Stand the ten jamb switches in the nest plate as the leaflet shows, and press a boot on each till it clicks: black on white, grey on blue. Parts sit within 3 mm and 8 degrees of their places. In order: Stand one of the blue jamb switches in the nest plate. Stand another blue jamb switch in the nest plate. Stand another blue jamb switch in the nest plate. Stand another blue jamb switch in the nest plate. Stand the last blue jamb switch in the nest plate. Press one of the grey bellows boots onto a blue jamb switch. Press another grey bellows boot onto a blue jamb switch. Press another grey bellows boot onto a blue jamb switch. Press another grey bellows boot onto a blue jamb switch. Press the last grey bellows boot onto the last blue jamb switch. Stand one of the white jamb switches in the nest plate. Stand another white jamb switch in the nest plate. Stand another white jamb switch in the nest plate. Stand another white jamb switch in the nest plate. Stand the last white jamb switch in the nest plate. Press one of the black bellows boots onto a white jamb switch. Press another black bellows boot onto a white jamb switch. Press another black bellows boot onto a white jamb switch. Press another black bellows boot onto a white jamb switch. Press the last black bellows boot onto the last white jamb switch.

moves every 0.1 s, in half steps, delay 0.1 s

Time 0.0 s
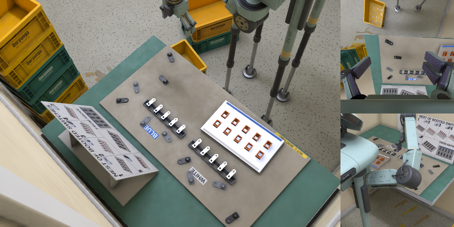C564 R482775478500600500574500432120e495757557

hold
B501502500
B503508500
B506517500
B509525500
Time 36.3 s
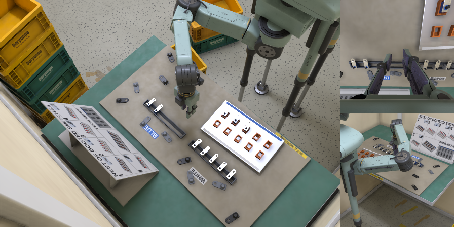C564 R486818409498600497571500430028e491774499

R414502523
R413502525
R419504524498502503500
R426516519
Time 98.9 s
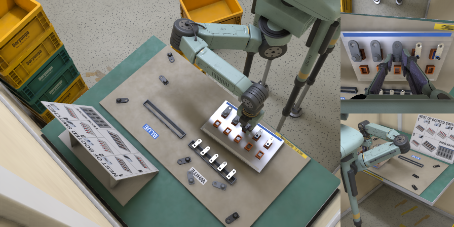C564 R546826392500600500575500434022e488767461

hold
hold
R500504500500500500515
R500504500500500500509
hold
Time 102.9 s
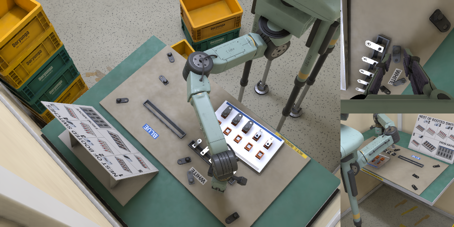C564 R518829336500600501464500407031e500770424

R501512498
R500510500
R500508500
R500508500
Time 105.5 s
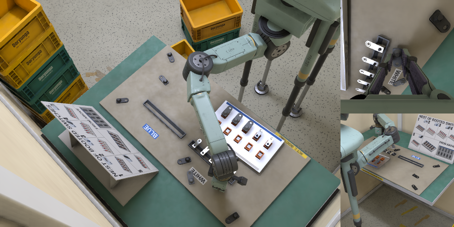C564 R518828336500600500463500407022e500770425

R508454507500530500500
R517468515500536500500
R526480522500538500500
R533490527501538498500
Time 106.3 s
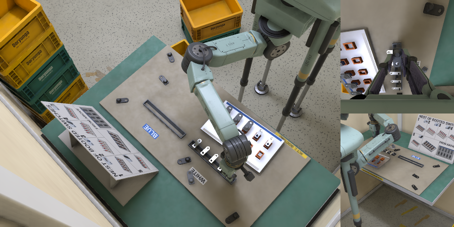C564 R528818344500600500423499437022e499763430

R539500528501538498500e490510508
R537500529501538498500e492510509
R536500530501538498500
R536498530500538500500e498494511
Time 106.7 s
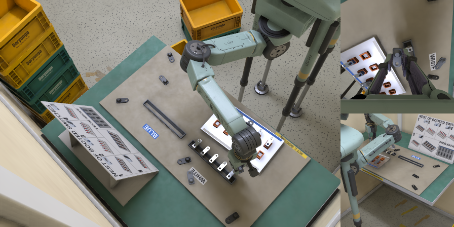C564 R536818350500600500408500461022e498763432

R537498529500538500500e494510503
R537500529501538498500e495510501
R535500528503538499500e500494504
R535498528500538500500
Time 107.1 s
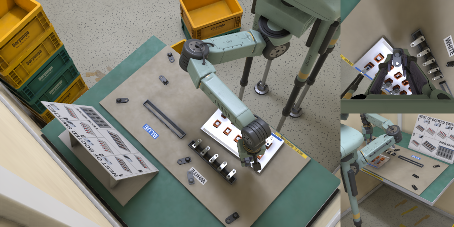C564 R544818357500600500401500488022e497764434

R535498528500538500500e500498504
R534498529501538498500e496514500
R535498528501538498500e498506499
R537500529500538500500
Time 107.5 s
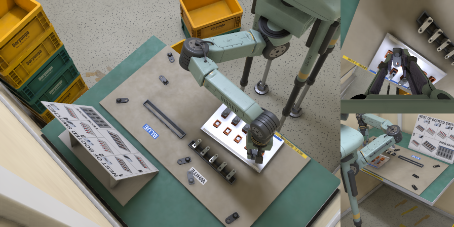C564 R551818363500600500401500517022e497763435

R538500530500536500500e501498498
R536500530501536498500e497514494
R535500528501538498500e500504496
R535500528502540501500e506488497
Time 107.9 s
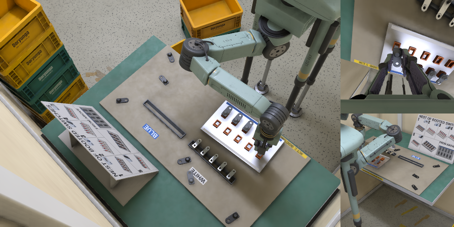C564 R559818369500600500410500543022e497763435

R535498528502536501500e504496493
R531506526501530498500e497516489
R526516522501524498500e496518491
R515524514500514500500e499512495
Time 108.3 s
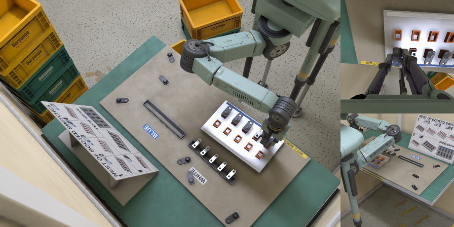C564 R566819375500600500423500564022e497763433

R507524504500504500500
R502514501
R500504500
hold
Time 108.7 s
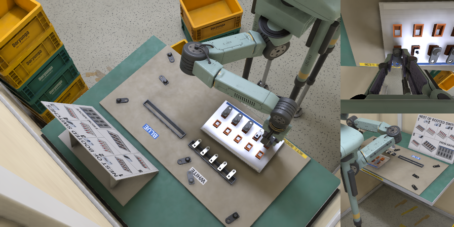C564 R567822376500600500426500567022e497765432

hold
R501502503
R501502505
R501504505
R501506503
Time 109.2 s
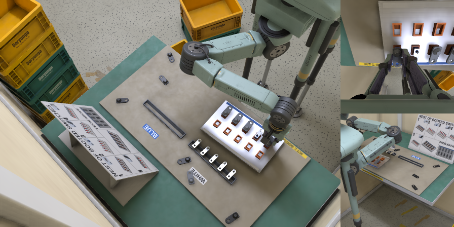C564 R568823376500600500426500567022e497765433

R500508500
R500508500
R500508500
R500508500
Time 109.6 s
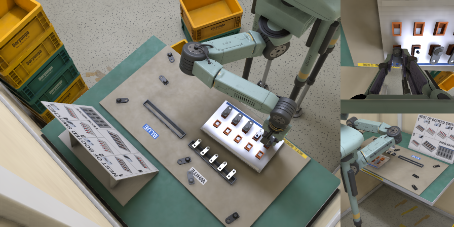C564 R568824377500600500426500567022e497766433

hold
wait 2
R500502500
R498504499
R498504499
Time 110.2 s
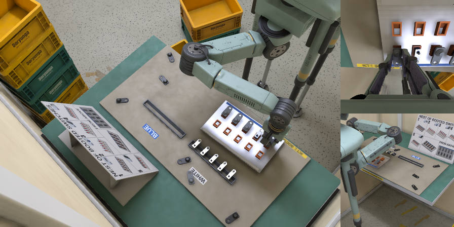C564 R568825377500600500426500567022e497766432

R498506499
R498508499
R498510499
R498512499
R498514499
hold
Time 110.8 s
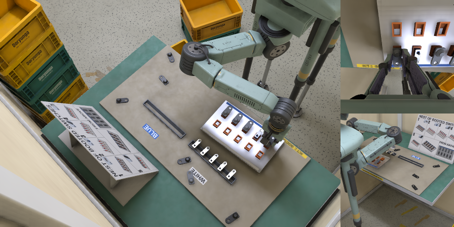C564 R568825377500600499426500567022e497766433

R498516499
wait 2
R500512500
R501506498
R501502498
R501494498
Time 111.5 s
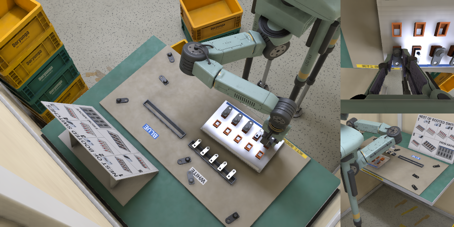C564 R568826376500600500426500567022e497766432

R500492500
R500492500
hold
hold
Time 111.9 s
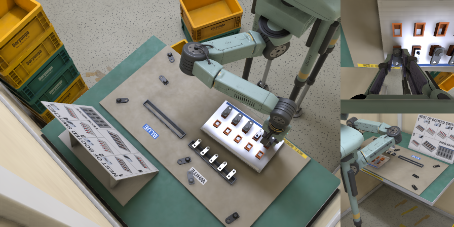C564 R568824376500600500426500567022e497766432

hold
R499502502
hold
R499506502
R500508500
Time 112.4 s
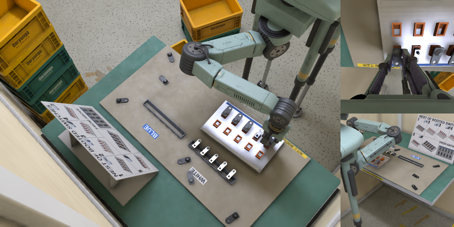C564 R568825376500600500426500567022e497766433

R502510501
R502508501
R502508501
R500510500
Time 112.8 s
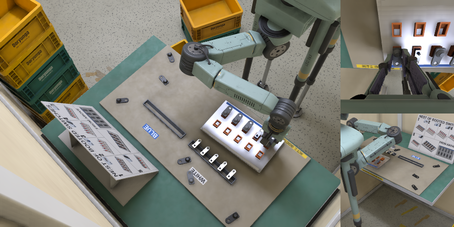C564 R568826376500600500426500567022e497766432

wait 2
R502506501
R501502503501500498515
R501502503501500498510
R500500500
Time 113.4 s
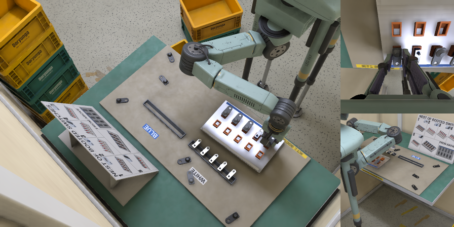C564 R568826377500600500426500567027e497766433

hold
hold
hold
R500490500
R500480500
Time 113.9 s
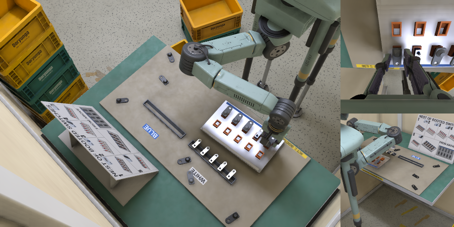C564 R568826377500600500426500567032e496766433

R493468496499498502500
R480464491502494501500
R458476480500486500500
R436494471500480500500
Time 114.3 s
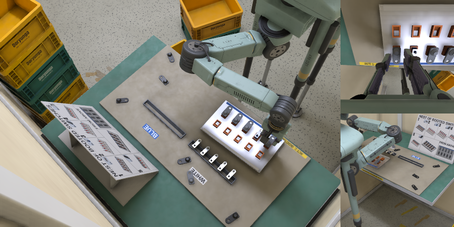C564 R566820376500600500424500565032e497764434

R423500466500476500500
R421500465500474500500e484530516
R424500464500474500500
R420500462499476502500
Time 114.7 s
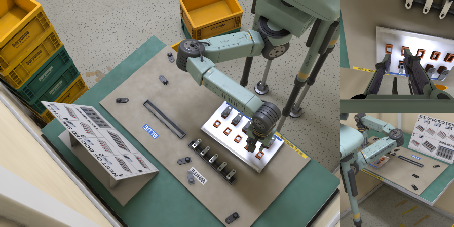C564 R551819369501600500414501552032e493769438

R420498462499476502500
R419498464499474502500
R419500464499474502500
R418502465499474502500
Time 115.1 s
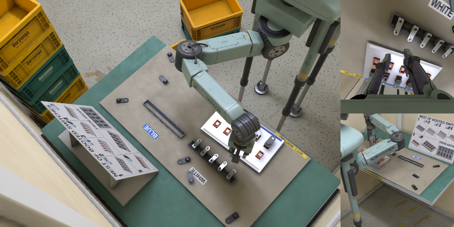C564 R534818361501600500406501535032e492773440

R421500465499474502500e502496497
R418500461499474502500e507482492
R421498460499474502500
R420500462499474502500
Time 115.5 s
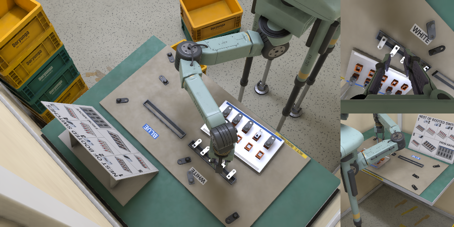C564 R516819353501600500401501516032e492773439

R421500465499474502500
R419502464499474502500
R429514467499474502500
R444528474499476502500
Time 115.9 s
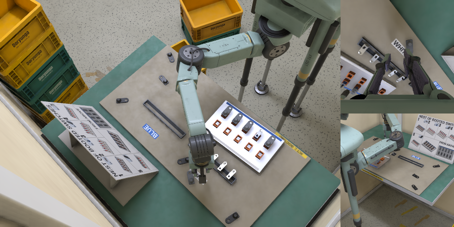C564 R499819346501600501400501497032e494774434

R466542482499482502500
R489548491499490502500
R502542497499494502500
R501530498
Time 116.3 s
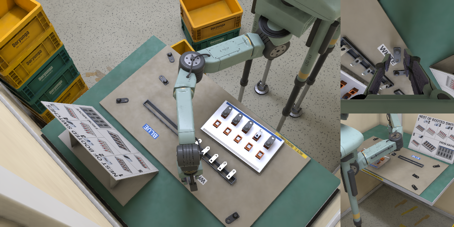C564 R491827342500600501401501483032e494778431

R501516498
hold
hold
hold
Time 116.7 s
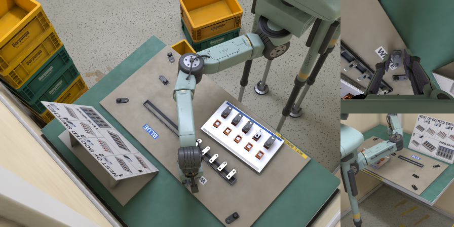C564 R491831342500600500402500482032e494780431

R500502500500502500500
R500506500500504500500
R501508498
R501508498
R500508500
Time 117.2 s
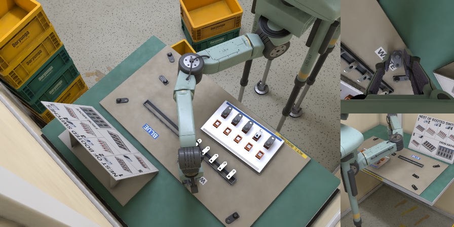C564 R491832342500600500401500484032e493781431

R500508500
R500508500
R500508500
R499506502
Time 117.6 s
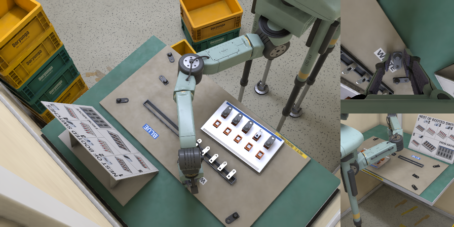C564 R491833341500600500401500484032e493781431

hold
hold
R500500500500500500480
hold
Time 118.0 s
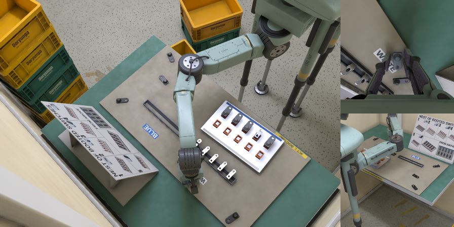C564 R491834342500600500401500484032e493782431

hold
hold
hold
hold
